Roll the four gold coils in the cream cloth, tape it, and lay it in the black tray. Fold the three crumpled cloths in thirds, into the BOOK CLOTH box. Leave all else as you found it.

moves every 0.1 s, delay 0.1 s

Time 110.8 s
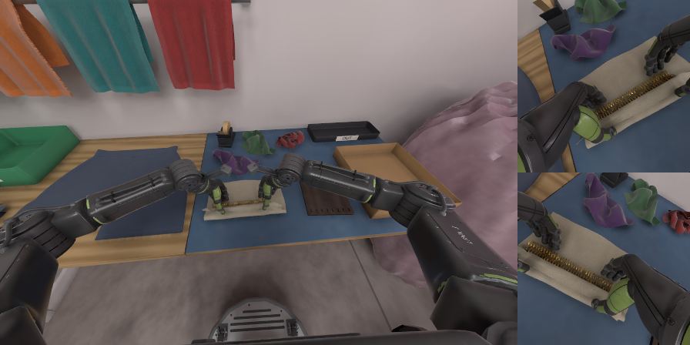C546 R511633340478593469486528595053t515514624i521581625m504584625r488584622l473585609e595583299 L474632337527593473503471404058t515488624i521417625m504415625r488417622l473415609e398582282 E497546

R499500502502500500500 L501500502502500500500t500496500i500502500m500502500r500504500l500502500
L501501502t500503500i501500500m500502500r500501500l499500500
R500500499501500500500 L501501501501500501500l500499500
R501500499501500500500 L500500501501500501500i500499500r500498500
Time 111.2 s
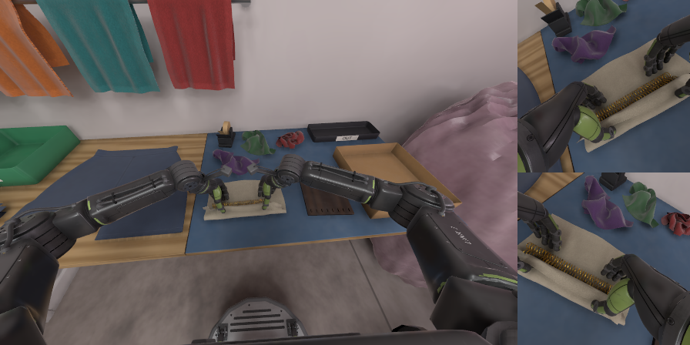C546 R511634341478593471486526595056t515511624i521582625m504583625r488583622l473585609e595583299 L474633338527593475503473404054t515486624i521418625m504417625r488419622l472416609e398582282 E497546

R501500499502500500500 L500499500502500500500
hold
R500499499501500500500 L501500499502500500500
R500499499501500500500
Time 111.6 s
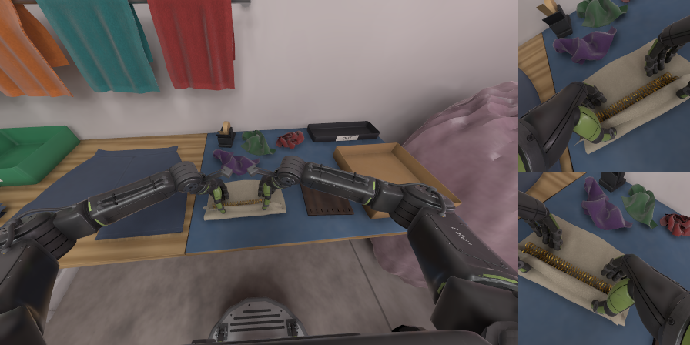C546 R511634341478594473486524596056t515511624i521582625m504583625r488583622l473585609e595583299 L474633338526594477503475403056t515489624i521417625m504418625r488417622l473415609e398583281 E497546

hold
L500499499
hold
Rt500506500i500494500m500494500r500494500l500494500 Lt500494500i500506500m500506500r500506500l500506500
R500500501498500500500t500512500i500488500m500488500r500488500l500488500 L500499500498500500500t500488500i500512500m500512500r500512500l500512500
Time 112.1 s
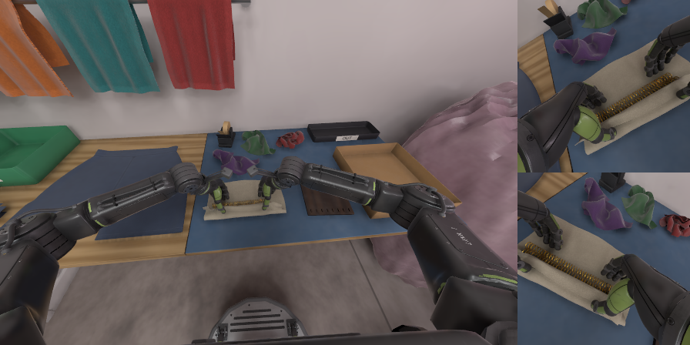C546 R511634341478594474486524596056t515511624i521582625m504583625r488583622l473585609e595583299 L474634339526594478503476403056t515489624i521417625m504418625r488417622l473415609e398583281 E497546

R500500502497500500500t500512500i500488500m500488500r500488500l500488500 L500500501496500500500t500488500i500512500m500512500r500512500l500511500e502496505
R500499502496500500500t500502500i500499500m500499500r500494500l500495500 L500499502495500499500t500499500i500501500m499500500r500506500l500505500
R500500503496500500500t501506499i500497499m500499499r500495500l500495500 L500499502495500499500t500494499i500503499m500501499r500505500l500505500
R500500503496500500500t500499500i500498500m500499500r500495500l500495500 L500499502495500500500t500501500i500501500m500501500r500504500l500505500
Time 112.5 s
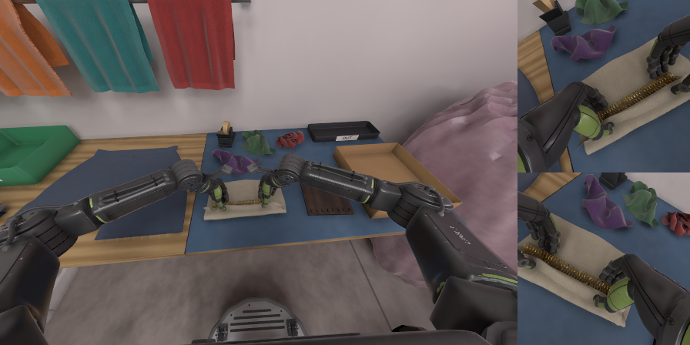C546 R511634342478593470486528595035t515522624i521571626m504572625r488571622l473573609e594583300 L474634339527593473503472404035t515478625i521428625m504429625r488429622l473426609e399581283 E497546

R500499502496501500500t500504500i500495500m500496500r500495500l500495500 L501500502496500500500t500496500i500504500m500504500r500505500l500505500
R500499501t500506499i500495500m500497500 L501499501t500494499i500505500m500504500l500503500
Rt501508498i500495499m500497499r500497500l500497500 Lt500499500i500501500m500501500
Rt501507499i500495499m500496500r500497500l500497500 L500498499500500500500t500495499i500502500m500501500r500502500l500502500
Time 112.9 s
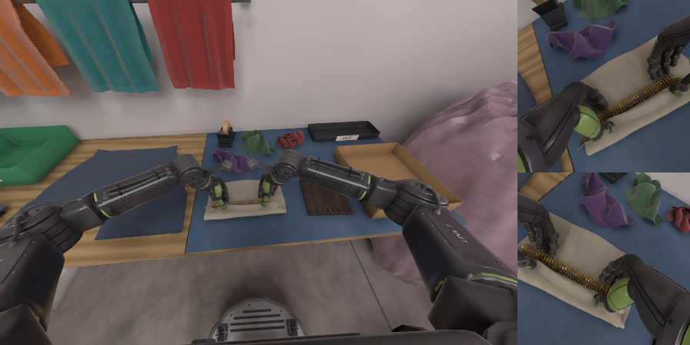C546 R511634343478591465487533594029t515525624i521568625m504570625r488566622l472568609e592583301 L474634340527591468503466406029t515475624i521431625m504430625r488434622l472432609e400581284 E497546

Rt500497501i500503500m500500501r500504500l500504500 Lt500501500i500499500r500497500l500497500
Rm500501501
Rt499495501 Lt500502501
hold
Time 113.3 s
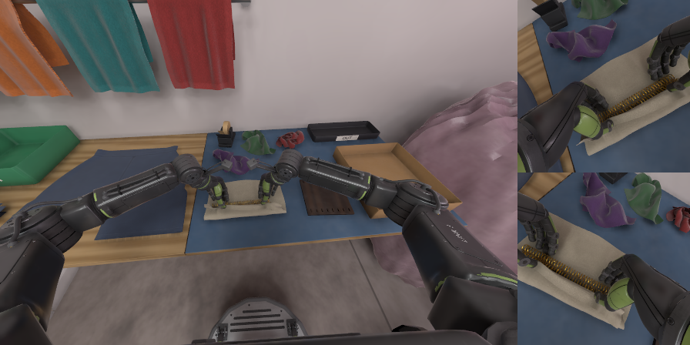C546 R511634343478591465487533594026t515527624i521567625m504569625r488568622l472570609e592583301 L474634340527591468503466406027t515473624i521432625m504431625r488433622l472430609e400581284 E497546

hold
hold
Rt500498500i500501500m500501500r499503500l500501500
R500498498t500492500i500508500m500508500r499511499l500508500
